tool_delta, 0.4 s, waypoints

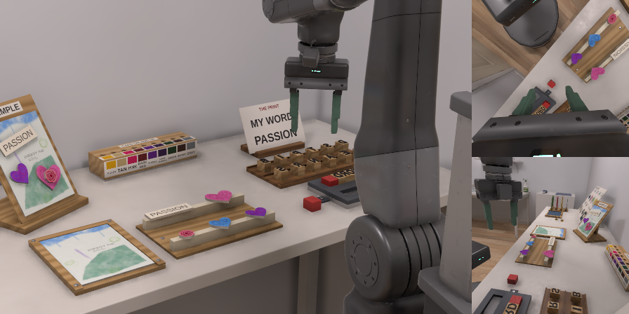R 147 412 1290, 0 100 0, -99 1 15, 61. Camera 603, 0 35 94, 100 -1 0

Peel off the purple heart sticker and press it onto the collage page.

R543580591499500552500
